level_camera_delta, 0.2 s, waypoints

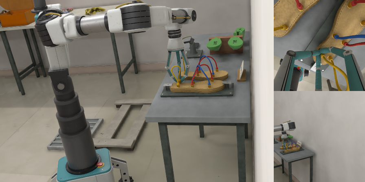R 96 664 1491, -1 99 -14, -18 -14 -97, 0, tips 0 -2 196, 8 2 196, -8 1 196. Base. Camera 1511, -7 42 91, 99 16 0

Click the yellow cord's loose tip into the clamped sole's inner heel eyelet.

R499504497500500501509t500489503i504505503m497506503 B500500500
